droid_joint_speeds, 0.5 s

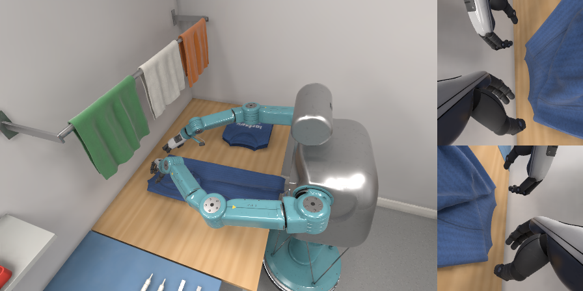R joints 96 10 -82 49 55 -43 -12, 786 -80 876, 47 -30 -83, 62 78 7, 44, tips 16 17 125, 21 76 125, 4 76 125. L joints 96 16 -83 56 54 -44 -8, 782 118 877, 45 31 -84, -66 75 -8, 44, tips 15 -18 125, 21 -76 125, 4 -76 125. Torso joints 188. Base. Camera 222 653 1730, 27 -67 -69, -94 -32 -6

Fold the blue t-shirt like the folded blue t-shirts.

[-0.37, -0.07, 0.97, 0.25, -0.69, -0.40, -0.30, 0.54, 0.000, 0.000, 0.000, 0.000, 0.000, 0.000, 0.000, 0.000, 0.000, -0.40, -0.09, 0.99, 0.20, -0.60, -0.43, -0.37, 0.54, 0.000, 0.000, 0.000, 0.000, 0.000, 0.000, 0.000, 0.000, 0.000, -0.055, 0.001, 0.000, 0.000]
